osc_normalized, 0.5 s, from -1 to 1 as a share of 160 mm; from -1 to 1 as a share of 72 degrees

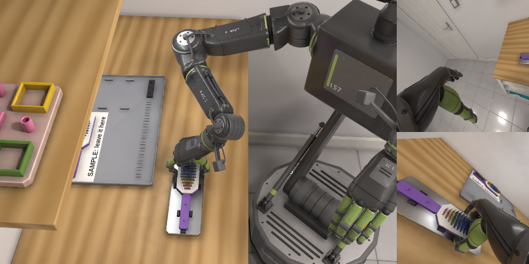R 480 -230 23, 0 0 -100, 65 -76 0, 41, tips 14 9 118, 15 84 118, 6 45 62, -10 43 56, -22 42 51. L 463 201 351, 0 0 -100, -100 0 0, 96, tips 15 12 123, 21 -106 124, 4 -106 125, -13 -107 122, -28 -104 102. Base. Camera 938 279 1087, -43 -44 -79, -70 71 -1

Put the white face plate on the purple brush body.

[-0.001, -0.004, 0.028, 0.000, 0.000, 0.000, 0.14, -0.002, -0.006, 0.000, 0.000, 0.000, 0.000, 0.000, 0.000, 0.000, 0.000, 0.000, 0.000, 0.000, 0.000, 0.000, 0.000, 0.000, 0.000, 0.000, 0.000, 0.000, -1.00, 0.000, 0.000, 0.000, 0.000, 0.000, 0.000, 0.000, 0.000, 0.000, 0.000, 0.000, 0.000, 0.000, 0.000, 0.000, 0.000, 0.000, 0.000]
